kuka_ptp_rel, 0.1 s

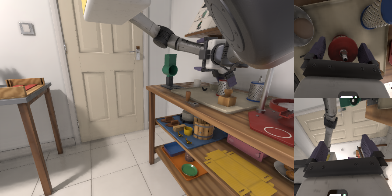R joints -16 49 -20 124 131 -38 -7, 310 -162 964, 26 96 0, 0 0 -100, 93. L joints 60 -1 -93 62 39 -54 53, 585 -117 823, 45 -21 -87, -43 -91 0, 88. Torso joints 406. Base. Camera -150 -565 953, 44 85 -29, 89 -46 0

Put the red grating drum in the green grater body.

L: PTP_REL {A1 0.01, A2 -0.07, A3 -0.01, A4 -0.17, A5 0.14, A6 0.12, A7 -0.27}
L: GRIP(48.0)
